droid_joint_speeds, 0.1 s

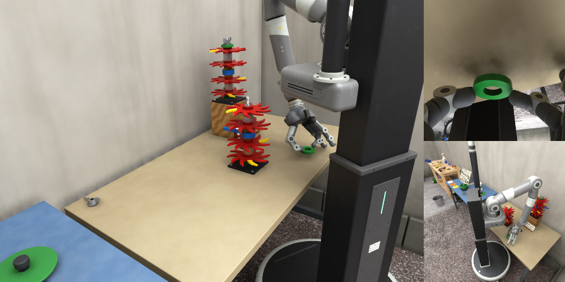R joints -5 61 -10 133 18 21 61, 224 -36 36, -50 0 -86, -4 -100 3, 43, tips 0 -37 159, 30 99 175, 0 29 160, -30 95 176. Torso joints 882. Base. Camera -684 760 601, 85 -35 -41, -40 -91 -6

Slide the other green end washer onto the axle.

[-0.09, -0.23, -0.11, 0.06, -0.11, 0.23, -0.03, 0.82, 0.000, 0.000, 0.000, 0.000, 0.000, 0.000, 0.000, 0.000, 0.000, 0.000, 0.000, 0.000, 0.000, 0.000, 0.000, 0.00]
